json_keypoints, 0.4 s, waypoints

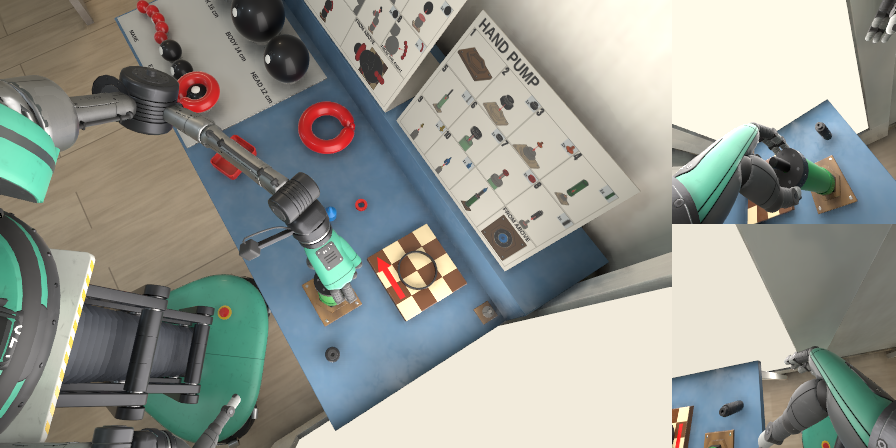R 321 -115 941, 52 55 -65, 21 -82 -53, 96, tips 15 -12 123, 21 106 124, 4 106 125, -13 107 122, -28 104 102. L 447 160 946, 0 1 -100, -68 74 1, 52, tips 15 -12 125, 23 -80 126, 6 -80 125, -10 -42 57, -22 -41 51. Camera 474 12 1759, -3 30 -95, 100 10 0
{"right": {"points": [258.6, -180.6, 1019.2, 308.8, -66.7, 971.4, 333.5, -162.3, 910.5], "thumb": [15.0, -12.0, 123.1], "index": [21.1, 105.7, 124.2], "middle": [4.0, 106.3, 125.3], "ring": [-12.5, 106.7, 121.6], "little": [-28.1, 104.4, 102.2]}, "left": {"points": [446.7, 158.4, 1065.6, 422.4, 186.8, 945.9, 471.4, 133.5, 945.2], "thumb": [14.7, -12.4, 124.5], "index": [23.3, -79.8, 125.5], "middle": [6.4, -79.8, 125.4], "ring": [-10.2, -41.7, 56.6], "little": [-21.7, -41.3, 51.5]}}

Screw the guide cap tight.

{"right": {"points": [259.1, -180.6, 1019.1, 309.2, -66.7, 971.2, 333.9, -162.3, 910.3], "thumb": [14.9, -12.0, 123.1]}, "left": {"points": [445.9, 160.2, 1063.9, 448.0, 189.6, 944.1, 443.9, 132.0, 943.8], "thumb": [15.2, -29.1, 122.5], "index": [22.9, -72.6, 124.9], "middle": [6.4, -71.8, 123.4], "ring": [-10.3, -42.6, 56.2], "little": [-21.4, -41.5, 51.1]}}
